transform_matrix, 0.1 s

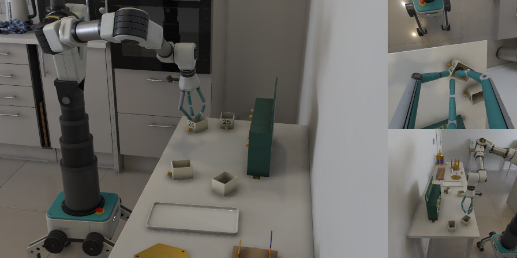R 513 -26 78, 7 23 -97, 67 71 21, 16, tips 0 -14 200, 12 7 200, -12 7 199. Base. Camera 695 -1852 879, -9 90 -42, 100 10 0
matrix: -0.735 0.674 0.068 0.513 0.669 0.707 0.228 -0.026 0.105 0.213 -0.971 0.078; gripper: 0.016; thumb: 0.000 -0.014 0.200; index: 0.012 0.007 0.200; middle: -0.012 0.007 0.199
base: 0.000 0.000 0.000

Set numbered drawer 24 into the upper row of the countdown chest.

matrix: -0.735 0.674 0.068 0.506 0.669 0.707 0.228 -0.013 0.105 0.213 -0.971 0.064; index: 0.013 0.007 0.200
